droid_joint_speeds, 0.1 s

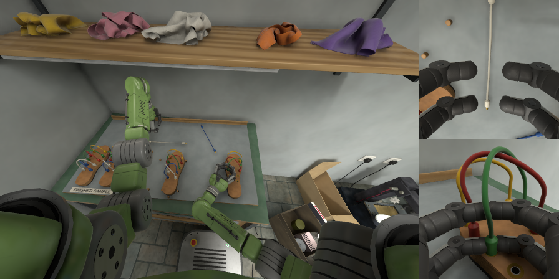R joints -56 -29 47 58 59 104 -20, 461 -77 62, 86 -50 -4, -50 -86 1, 0, tips 18 -5 130, 18 4 130, -18 12 130, -18 -9 128. L joints 15 33 48 27 127 138 -66, 626 344 151, 0 0 -100, 100 2 0, 21, tips 19 19 131, 18 -18 131, -18 -18 131, -18 18 131. Torso joints 707. Base. Camera 106 6 727, 62 4 -78, 6 -100 0

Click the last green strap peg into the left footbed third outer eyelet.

[-0.02, -0.06, 0.04, 0.06, -0.01, 0.03, -0.05, 0.99, 0.000, -0.131, 0.060, 0.000, 0.179, 0.080, 0.000, 0.159, 0.071, 0.000, -0.162, 0.071, 0.00, -0.05, 0.06, 0.01, -0.02, 0.03, -0.02, 0.84, 0.000, 0.000, 0.000, 0.000, 0.000, 0.000, 0.000, 0.000, 0.000, 0.000, 0.000, 0.000, 0.001, 0.000, 0.000, 0.00]
